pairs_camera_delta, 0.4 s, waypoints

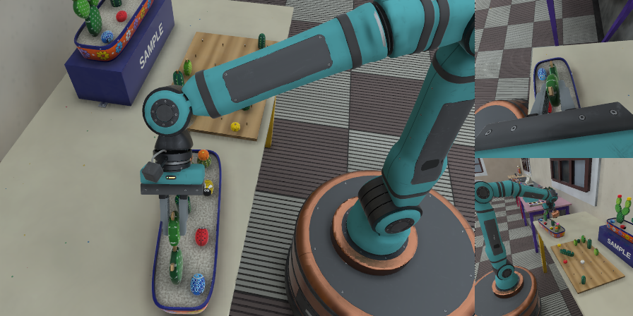R -118 132 744, -1 97 23, -100 -1 1, 20. Camera 1583, 0 -62 -78

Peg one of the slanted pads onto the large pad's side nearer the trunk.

position x=-1 y=+15 z=+5 rotation rx=+0.0 ry=-0.3 rz=+0.3 grip=-20
